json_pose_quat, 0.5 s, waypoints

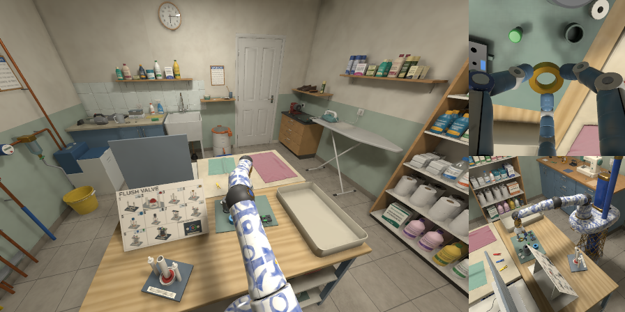R 694 -107 929, 6 -1 -100, 94 -33 5, 36, tips 0 -26 146, 22 13 146, -22 13 146. Base. Camera 28 128 1624, 83 -22 -51, -25 -97 0
{"arm": {"position": [0.694, -0.107, 0.929], "rotation": [0.018, 0.814, 0.580, 0.021], "gripper": 0.036, "thumb": [0.000, -0.026, 0.146], "index": [0.022, 0.013, 0.146], "middle": [-0.022, 0.013, 0.146]}, "base": [0.000, 0.000, 0.000]}

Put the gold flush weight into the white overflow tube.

{"arm": {"position": [0.593, 0.042, 0.982], "rotation": [0.016, 0.828, 0.561, 0.020], "gripper": 0.021, "thumb": [0.000, -0.011, 0.139], "index": [0.002, 0.001, 0.136], "middle": [-0.003, 0.003, 0.137]}}
